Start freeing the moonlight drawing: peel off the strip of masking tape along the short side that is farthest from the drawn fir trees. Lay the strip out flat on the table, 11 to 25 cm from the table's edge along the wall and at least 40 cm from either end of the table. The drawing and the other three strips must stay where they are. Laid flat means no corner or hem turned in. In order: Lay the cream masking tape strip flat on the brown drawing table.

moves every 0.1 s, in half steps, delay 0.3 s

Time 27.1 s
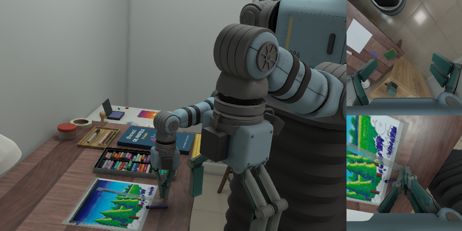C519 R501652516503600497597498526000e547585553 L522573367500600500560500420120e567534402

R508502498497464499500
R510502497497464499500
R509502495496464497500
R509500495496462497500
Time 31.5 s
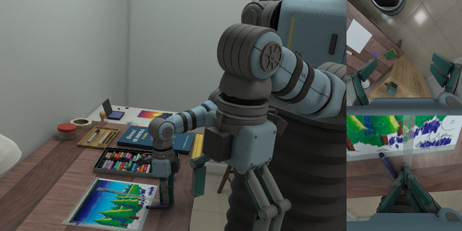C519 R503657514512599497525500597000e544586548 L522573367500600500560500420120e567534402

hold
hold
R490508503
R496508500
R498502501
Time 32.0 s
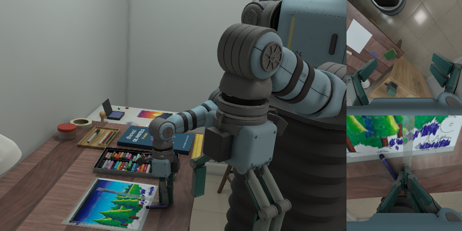C519 R502657514511599497525500597000e544586548 L522573367500600500560500420120e567534402

R498498501
R498496501
R498494501
R500494500
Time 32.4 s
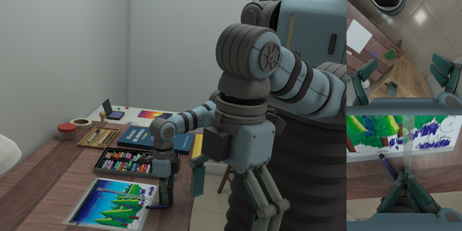C519 R502657514510599497525500597000e545586548 L522573367500600500560500420120e567534402

R500494500
hold
R500500500
hold
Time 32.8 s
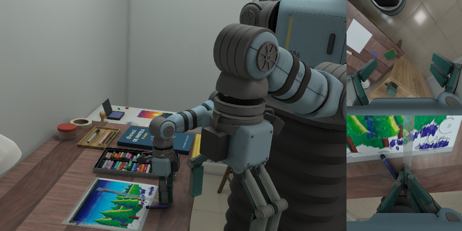C519 R502656514510599497525500597000e545586549 L522573367500600500560500420120e567535402

hold
R504496500
R506494499
R508492498
R506492499501500502528
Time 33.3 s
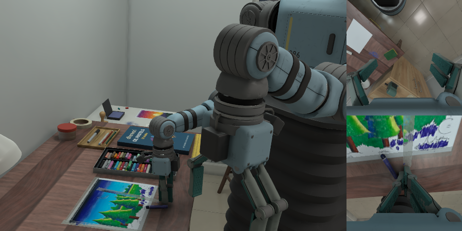C519 R502655514510599497525500597000e545586549 L521573367500600500560500420120e567535402

R496490506504500512500
R488488515506502520500
R489492513504516516500
R494498505501530506500
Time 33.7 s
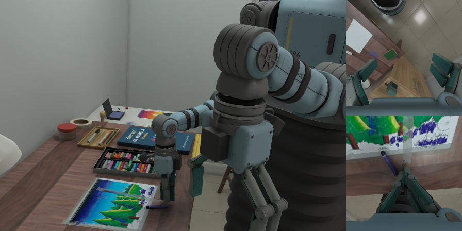C519 R503653514508600498525500597004e547586550 L522573367500600500560500420120e567534402

R496500502500538500500
R496500500500538500500
R496500500500538500500
R496500502500536500500
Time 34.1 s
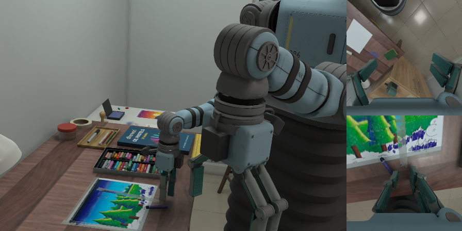C519 R501652516499600500536500593028e549585552 L522573367500600500560500420120e567534402

R496498502500536500500
R496498502500538500500
R496500502500538500500
R496500502500538500500
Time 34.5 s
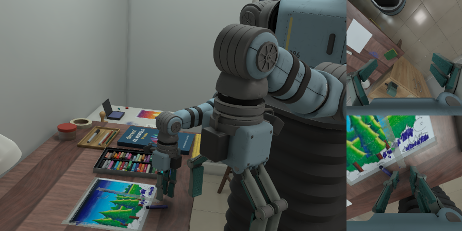C519 R500652516500600500564500577028e548585552 L521573367500600500560500420120e567534402

R498500501500538500500
R498500501500536500500
R496500502500536500500
R496500502500536500500
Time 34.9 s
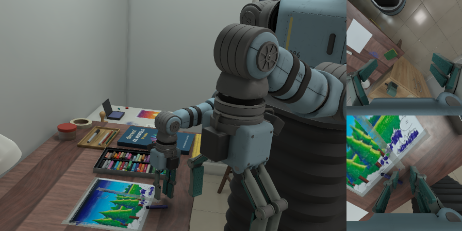C519 R500652517500600500581500558028e547585552 L522573367500600500560500420120e567534402

R496500500500536500500
R496500500500538500500
R496498502500538500500
R496498502500538500500
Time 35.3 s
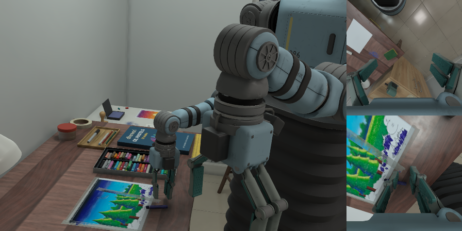C519 R499652517500600500594500534028e547585552 L522573367500600500560500420120e567534402

R497500499500536500500
R497500499500536500500
R498500501500538500500
R496500502500534500500
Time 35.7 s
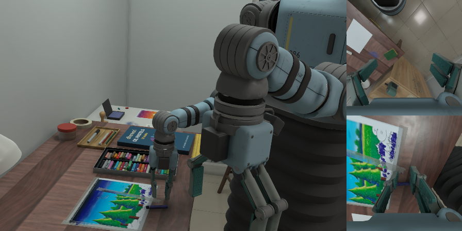C519 R498652517500600500600500505028e546585552 L521573367500600500560500420120e567534402

R498502501500520500500
R500504500
hold
hold
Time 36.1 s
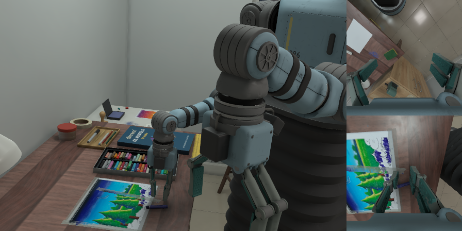C519 R497652517500600500597500476028e545585552 L522573367500600500560500420120e567534402

hold
R502500499498484501472
R505500497498468501500
R505500497497462499500
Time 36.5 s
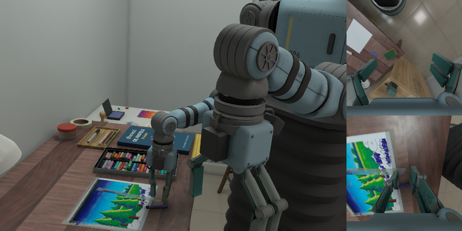C519 R497653517500600500597500475028e545585552 L522573367500600500560500420120e567534402

R505502497499462498500
R506502499499464498500
R505500497497464499500
R505500497497462499500
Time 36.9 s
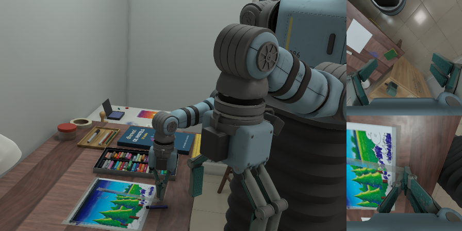C519 R498653517500600499600500501000e546585552 L522573367500600500560500420120e567534402

R505502497499462498500
R506502499499462498500
R505500497497462499500
R505500497497464499500
